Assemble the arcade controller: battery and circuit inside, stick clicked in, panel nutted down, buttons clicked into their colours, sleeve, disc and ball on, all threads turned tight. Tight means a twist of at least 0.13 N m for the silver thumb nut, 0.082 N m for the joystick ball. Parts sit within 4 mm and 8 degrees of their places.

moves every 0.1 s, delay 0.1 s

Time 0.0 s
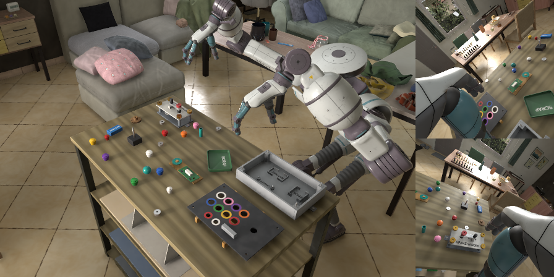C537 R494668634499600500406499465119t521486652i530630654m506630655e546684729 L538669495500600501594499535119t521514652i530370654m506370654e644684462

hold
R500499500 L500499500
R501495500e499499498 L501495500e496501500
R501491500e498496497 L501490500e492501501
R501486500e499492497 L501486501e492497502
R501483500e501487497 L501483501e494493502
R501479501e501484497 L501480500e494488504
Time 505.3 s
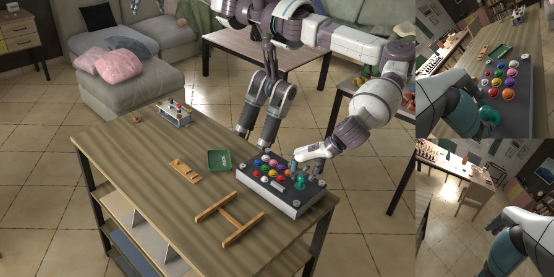C537 R424636715500600500403500477119t521486652i530630654m506630655e467630825 L583714477502600501600498498022t521472653i523412655m509446593e681634554

L500500501499465501500
L500499501499467500500e519498518
L500500501498468500500
L499499500498469501500
L501503502499469500500
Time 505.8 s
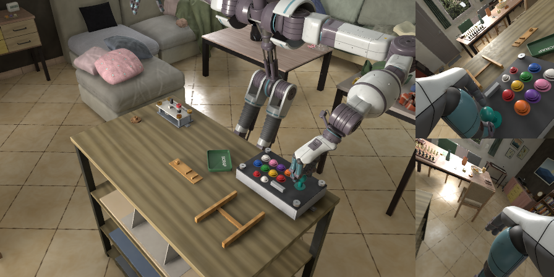C537 R424636715500600500403500477119t521486652i530630654m506630655e467629825 L584714478501600501585498552022t521472653i523412655m509446593e689633562

L499499500499469500500
L499500500499469500500
L499500500499469500500
L500500501499469500500
L499500501499469500500e493505493
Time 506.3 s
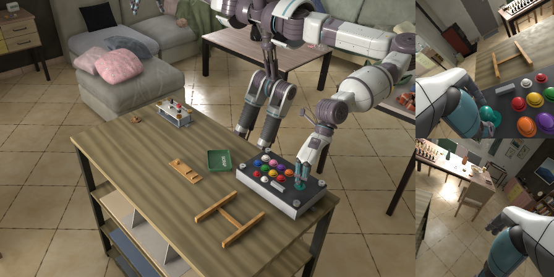C537 R424636715500600500403500477119t521486652i530630654m506630655e467630825 L583714478500600501547499589022t521472653i523412655m509446593e690632562

L500500500499467499500
L499501500500464499500
L499498500500458499500
L499501500500453499500
L499500500500448498500
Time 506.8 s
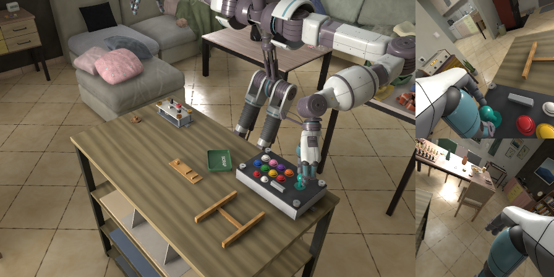C537 R424636715500600500403500477119t521486652i530630654m506630655e467630825 L583714478499600501490499599022t521472653i523412655m509446593e684633557

L499500500500445498500
L499500500500443498500
L499501500501446498500e452504468
L499501500501463497500
hold
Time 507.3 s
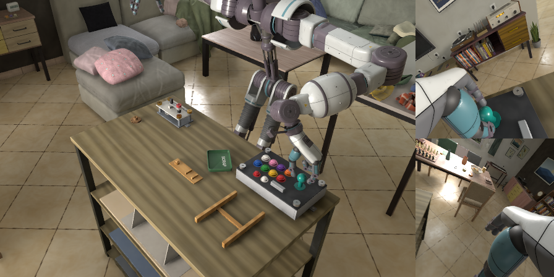C537 R423636715500600500403500477119t521486652i530630654m506630655e467630825 L583714477499600499413500549022t521472653i523412655m509446593e661636540

L501500502501496498500
hold
hold
L499501500500501500500t500496500i500505500
Lt500494500i500506500
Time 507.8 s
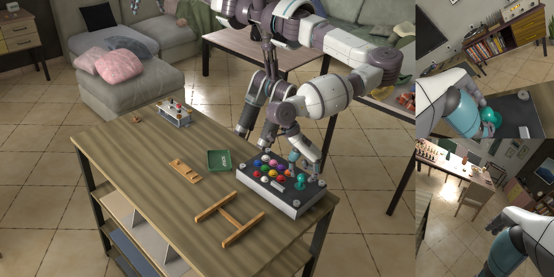C537 R424636715500600500403500477119t521486652i530630654m506630655e467630825 L583714478501600500411501546021t522471653i523413655m509446593e659636539

L500500500500501500500t500494500i501507500
L501499500500502500500t500495500i500502500
L500499500500507500500t500500499i501503499
L500500500500513500500t500499499i500503499m500500499
L501500500500525500500i500504499m500500498
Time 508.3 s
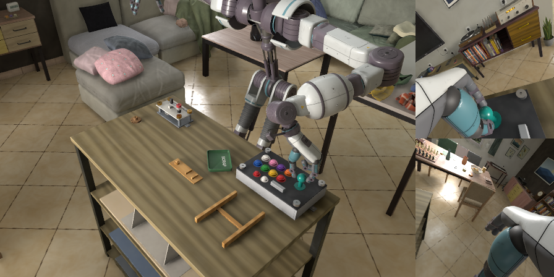C537 R424636715500600500403500477119t521486652i530630654m506630655e467630825 L583714478501600500416501554016t522467653i523417655m509446593e661636540

L501500501500537501500m500500497
L500499501500544501500
L501499501499546501500
L500500501499544501500
L500500501500542501500
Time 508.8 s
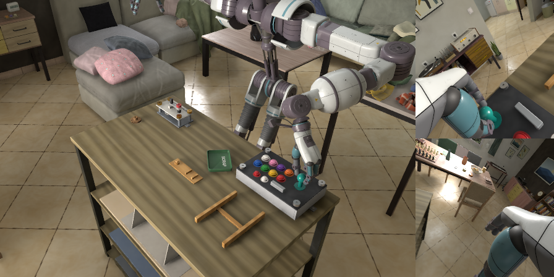C537 R424636715500600500403500477119t521486652i530630654m506630655e467630825 L583714478501600500464500593016t522468653i523417655m509446590e674635549

L500500500500538501500e527497524
L501500500500533501500
L501500500500529501500
L501500501500527501500
L500500500500525501500
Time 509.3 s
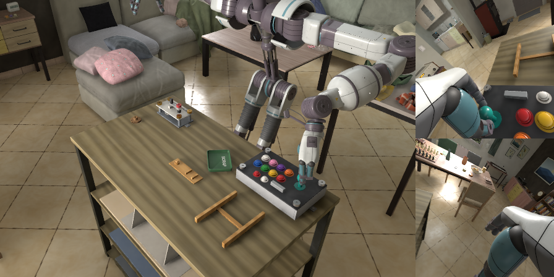C537 R424636715500600500403500477119t521486652i530630654m506630655e467630825 L583714478502600500527500596015t522467653i523417655m509446590e687632560

L501500500500523501500
L501500500500522501500e506501507
L501499500500522501500
L501500500501523501500
L501499500501523501500
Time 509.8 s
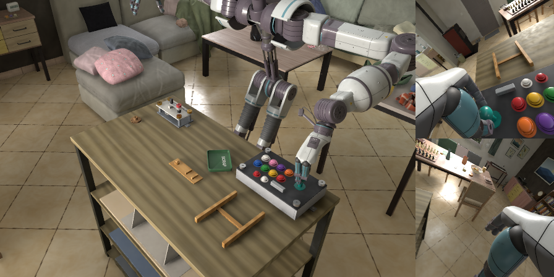C537 R424636715500600500403500477119t521486652i530630654m506630655e466631825 L583714478501600499562500579016t522467653i523417655m509446590e690632563

L501500500500522501500
L501499500500522501500
L500499500500523500500
L500500500501523500500
L500500500501523500500
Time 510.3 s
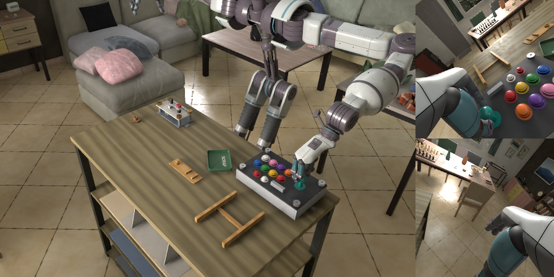C537 R424636715500600500403500477119t521486652i530630654m506630655e466631825 L583714478501600499585500552015t522467653i523417655m509446590e690632562

L501500500501524500500
L501500500500524500500
L501500500500525500500
L500500500500526500500
L500500499501527500500
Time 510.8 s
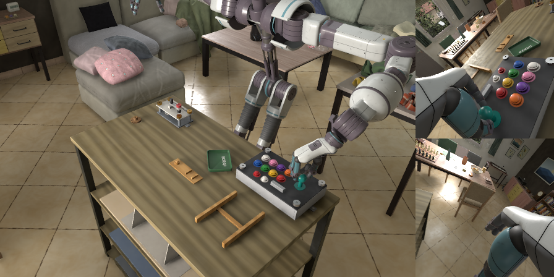C537 R424636715500600500403500477119t521486652i530630654m506630655e466631825 L583714478500600499600500509015t522467653i523417655m509446590e684634557

L501500499501528499500
L500500499500530499500
L500500499500533499500
L500501499500537499500
L500501499500541499500e464501473
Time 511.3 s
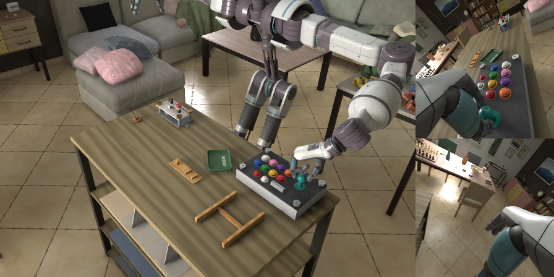C537 R424636715500600500403500477119t521486652i530630654m506630655e466631825 L583714478500600499590500456015t522467653i523417655m509446590e672635547

L500501499500545499500
L500500499500549498500
L500502500500552497500
L500500499500555498500e454500477
L500501499500557498500
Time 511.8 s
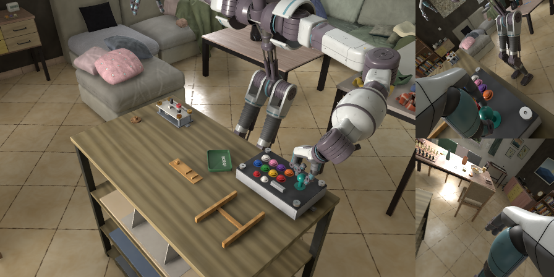C537 R424636715500600500403500477119t521486652i530630654m506630655e467630825 L583714478498600500526500403015t522467653i523417655m509446590e652636536

L500500499499558497500
L501501500499555497500
L501500499499536497500e486497494
L501500499499516498500
L501500499499503498500t499499500
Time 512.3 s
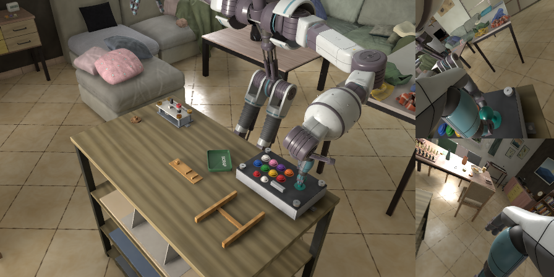C537 R424637715500600500403500477119t521486652i530630654m506630655e467630825 L583714478499600500456500410016t522467653i523416655m509446590e642635532

hold
hold
Lt500499500i500502500
L500500499500499499500t501500500i500501500
L500500499500494499500t500501500i500499500
L501501499500486500500
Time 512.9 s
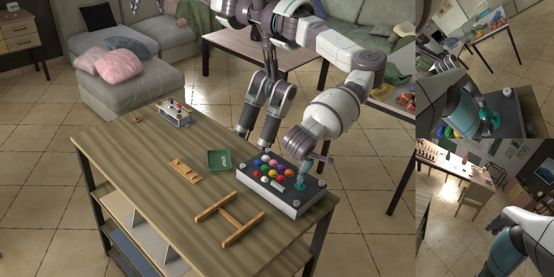C537 R424636715500600500403500477119t521486652i530630654m506630655e467630825 L583714478501600500457500410016t522468653i522416655m509446590e641635531

L501501499500470500500t500502500i500499500
L501501500500455500500t500502500i500499500
L501501500500446501500t500503500i499496500
L502500500500443501500t500502500e538498517
L502500500500443501500
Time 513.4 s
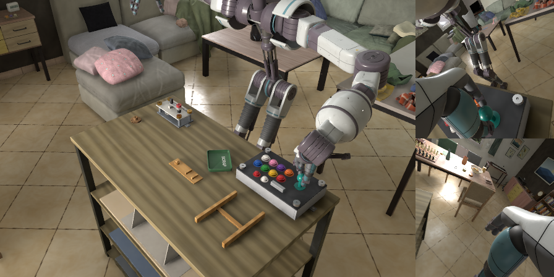C537 R424636715500600500403500477119t521486652i530630654m506630655e467630825 L583715477502600500520500402021t522470653i522412655m509446590e651636535

L501499501499443501500m500500502
L501499501499444502500t500501500i500501499
L500499501499445502500
L501500501499449502500m499500501
L500499501499453502500
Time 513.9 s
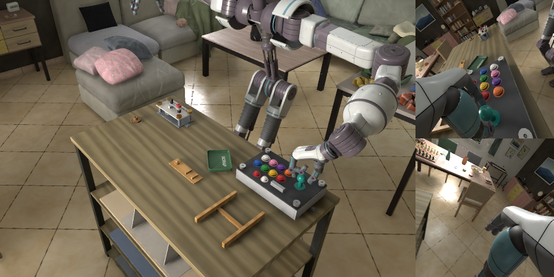C537 R424636715500600500403500477119t521486652i530630654m506630655e467630825 L583715477503600501592498460022t521472653i522412655m509446592e674635549

L500499501499458502500
L500499501499462502500e529497526
L500499501499465501500
L500499501499466501500
L499500501499468501500e515498515
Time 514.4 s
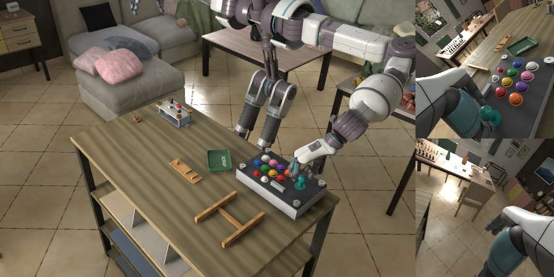C537 R424636715500600500403500477119t521486652i530630654m506630655e467630825 L584714477502600501596498527022t521472653i522412655m508446592e687633559

L499500501498469501500
L499499500498469500500
L500501501499469500500
L499500501499469500500
L499500501499469500500
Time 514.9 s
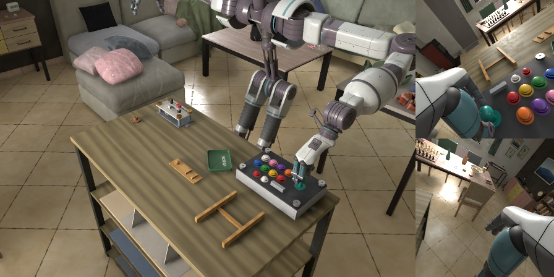C537 R424636715500600500403500477119t521486652i530630654m506630655e467630825 L583714478500600501568499573022t521472653i522412655m508446592e690631563

L499500500499469500500
L499500500499469499500
L499500500499467499500
L499500500499464499500e485507484
L499499500500458499500
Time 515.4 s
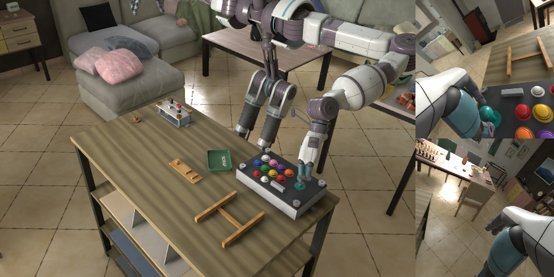C537 R424636715500600500403500477119t521486652i530630654m506630655e467630825 L583714478500600500520500598022t521472653i522412655m508446592e686632559

L499499500500453499500
L499500500500448499500
L499501500500445498500
L499500500500443498500
L499500500501446498500
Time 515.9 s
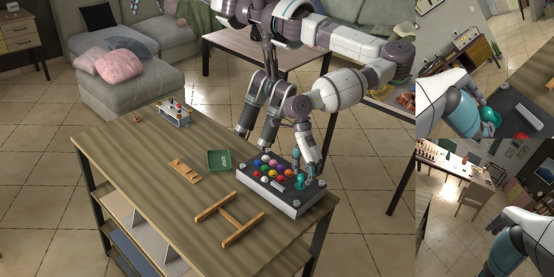C537 R424636715500600500403500477119t521486652i530630654m506630655e467630825 L583714478499600500447499585022t521472653i522412655m508446592e673635548

L499500500501463498500
L499500501501484497500
hold
hold
hold
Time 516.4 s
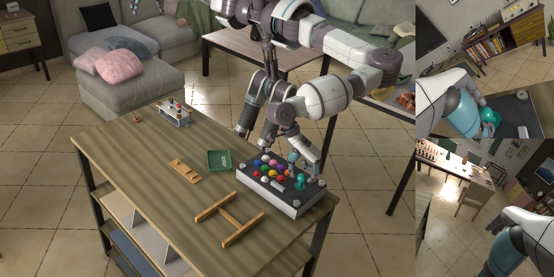C537 R424636715500600500403500477119t521486652i530630654m506630655e467630825 L583714478501600500411501546022t521472653i522412655m508446592e659637539

L500500500500500500500
Lt500499500i500501500
Lt500496500i501504500
L500500500
L500500500500501501500t500496500i500504500
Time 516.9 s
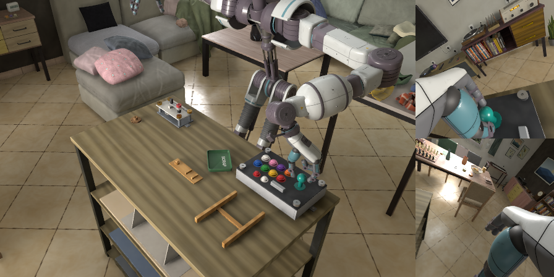C537 R424636715500600500403500477119t521486652i530630654m506630655e467630825 L583714478501600500411501546019t522470653i523414655m508446592e659637539

L500500500500502501500t500496500i500504500
L500500500500506500500i500499500
L500500500500512500500t499500500i500501500
L500500500500524500500t500501500m500500499
L501500500500535500500t499500500i500503500m500500498
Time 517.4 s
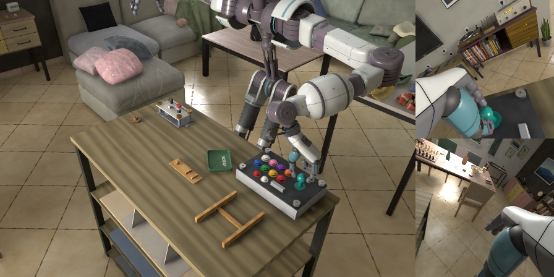C537 R424636715500600500403500477119t521486652i530630654m506630655e467630825 L583714478500600500418500557016t522467653i523415655m508446592e663636542

L501500501500542500500t500499500
L502500501499544501500
L501500501499544501500t500498500e538494528
L501500501500543501500m500500499
L500501500500539501500i500502499e529498525
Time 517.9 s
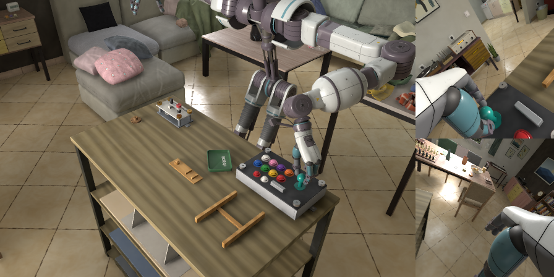C537 R424636715500600500403500477119t521486652i530630654m506630655e467631825 L583714478502600500475500597016t522467653i523416655m508446590e680634553

L500499500500534502500
L500500500500529502500
L501501500500527501500t499498499
L501500500500525501500
L501500500500523501500
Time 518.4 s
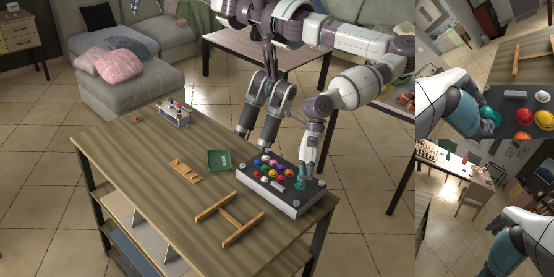C537 R424636715500600500403500477119t521486652i530630654m506630655e467630825 L583714478501600500529500596015t522467653i523416654m508446590e688632561

L500500500500522501500
L500500500500522501500e506501506
L500500500500522501500
L501499499500522501500
L501501500501522500500
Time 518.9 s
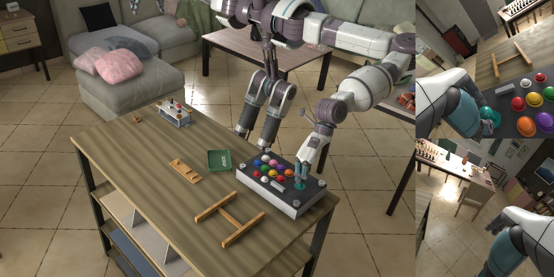C537 R424636715500600500403500477119t521486652i530630654m506630655e467629825 L583714478500600499563500578016t522467653i523417654m508446590e690631563

L501500499501522500500t499498500
L500501500500522500500
L500501500500522500500
L500500500500523500500
L500500500501523500500
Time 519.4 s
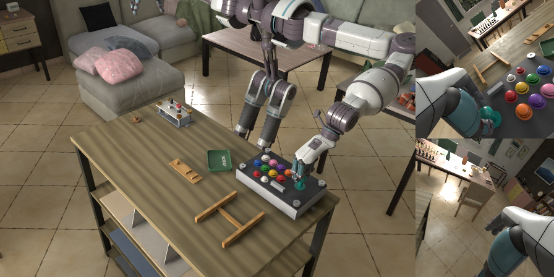C537 R424636715500600500403500477119t521486652i530630654m506630655e467630825 L583714478501600499587500549016t522467653i523416655m508446590e689632561

L500500499501524500500
L500501499500524500500e490506490
L500501500500525500500
L500501500500525500500i500503500
L500499499500527500500
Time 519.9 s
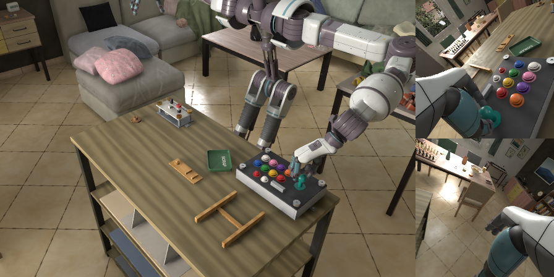C537 R424636715500600500403500477119t521486652i530630654m506630655e467630825 L583714478500600499600500510015t522467653i523416655m508446590e683634556

L500500499500529499500
L500501500501532499500
L500501500501534499500
L500501499500538499500
L500501499500543499500
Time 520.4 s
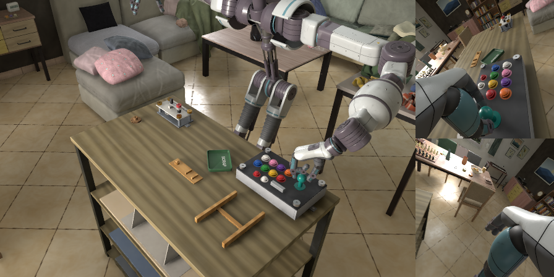C537 R424636715500600500403500477119t521486652i530630654m506630655e467630825 L583714478499600499591500458015t522467653i523416655m508446589e671635547

L500501499500548498500
L500501499500548498500e454501472
L500501500500534498500
hold
L502501500500503498500
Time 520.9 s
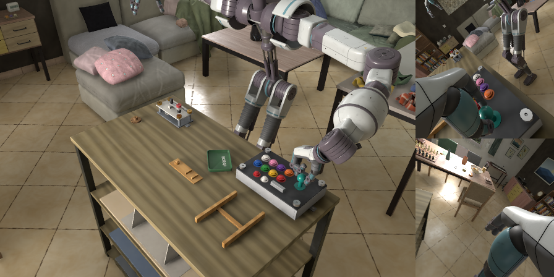C537 R423636715500600500403500477119t521486652i530630654m506630655e467630825 L583714477499600500543500410015t522467653i523416655m508446589e655636537

hold
L501500500
L500500500500502499500t500497499i501506499m500500499
L499500500501505499500m500499498
L499500500501506499500m500499497
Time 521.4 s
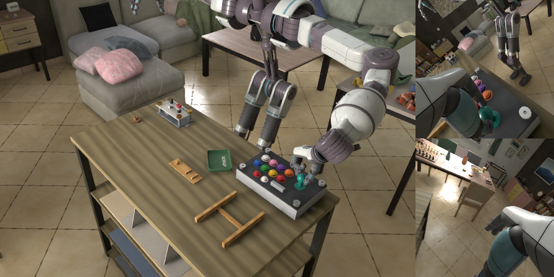C537 R424636715500600500403500477119t521486652i530630654m506630655e467630825 L583714477500600500541500409015t521466653i523416655m508446589e654636536

L500500500
hold
Lm500500499
Lt500496500
L500500500500501500500t500495499i501506498m500500499
L500500500500504500500t500491498i501510497m500500497
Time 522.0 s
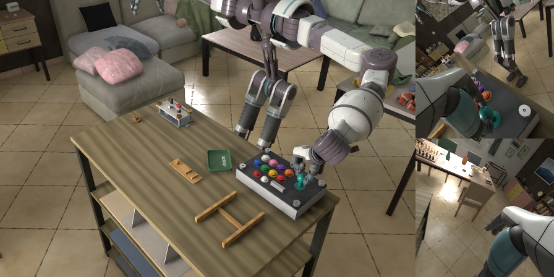C537 R424636715500600500403500477119t521486652i530630654m506630655e467630825 L583714477501600500537500407015t521466653i523417655m508445586e653636536

L500500500500508500500t500491498m500500496
L500500500500511500500
L500500500500512500500m500500496
L500500500500511500500
L500500500500511500500
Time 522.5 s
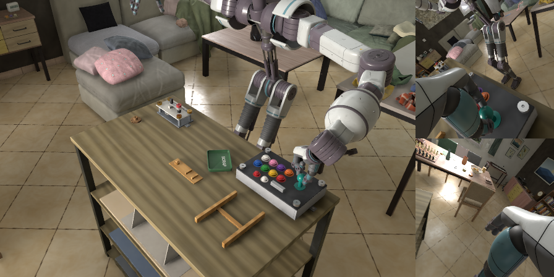C537 R424636715500600500403500477119t521486652i530630654m506630655e467630825 L583714477500600500523500403014t522466653i523417654m508445581e649636535

L500500500500511500500
L500500500500511499500
L500500500500508499500t498492498m500499499
hold
hold
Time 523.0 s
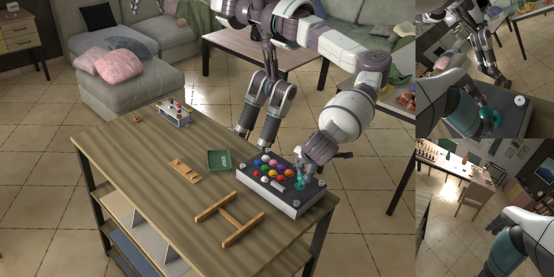C537 R424636715500600500403500477119t521486652i530630654m506630655e467630825 L583714477501600500507500400014t523465653i523417654m508444579e647636533

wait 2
Lt497493499i501508499
Lt499498500i500503500
L500499500t500501500i500499500
hold
L500500500
Lt500501500i500499500
Lt500503500i500498500
Lt500505500i500496500
Li500497500m500501502
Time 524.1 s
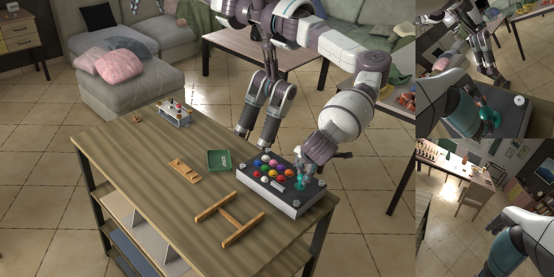C537 R424636715500600500403500477119t521486652i530630654m506630655e467630825 L583714477501600500507500400020t523469653i523413655m508444579e647636533

Lt499503500m500501507
hold
Lt499501500m500500507
Lm500500507
Lm500500503
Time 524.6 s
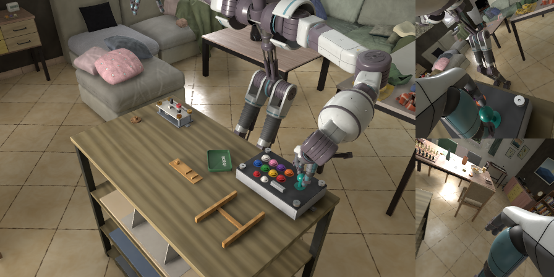C537 R424636715500600500403500477119t521486652i530630654m506630655e467630825 L583714477501600500507500400024t522472653i523411655m508445588e647636533

Lt499500500m500500503
Lm500500503
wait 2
Lt500503500i499497500
L500499500t500507500i499494500
Lt500510500i499491500
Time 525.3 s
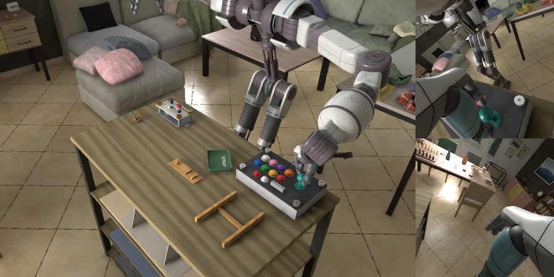C537 R424636715500600500403500477119t521486652i530630654m506630655e467630825 L583714477501600500507500400026t521474653i522410655m508446592e647636533

Lt500511500i499489500
Lt500509500i500491500
Lt500506500
hold
Li500499500
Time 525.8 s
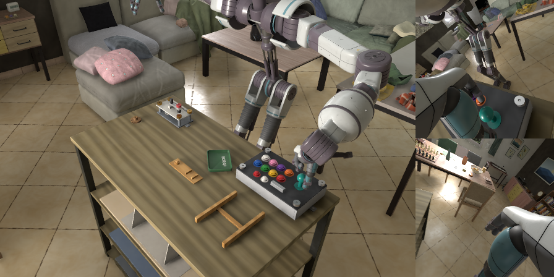C537 R424636715500600500403500477119t521486652i530630654m506630655e467630825 L583714477501600500507500400045t521486653i522397655m508445593e647636533

L500495500
L500483500
L500468500
L501455501e505488502
L501448501e505486502
